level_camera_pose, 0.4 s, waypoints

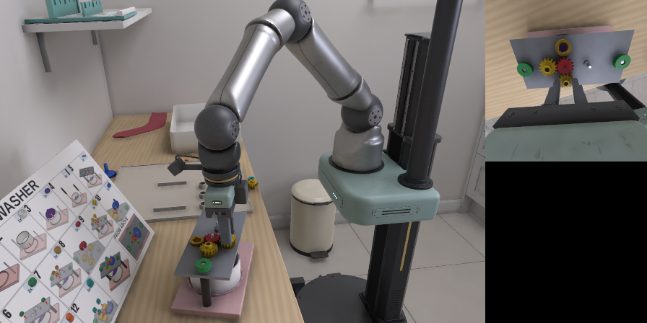R -41 440 609, 4 100 2, 13 -2 99, 24. Base. Camera 1372, -1 42 91, 100 3 0
R490610402504600502513498599024 B500500500

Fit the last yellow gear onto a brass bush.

R491602412504600502513498599030
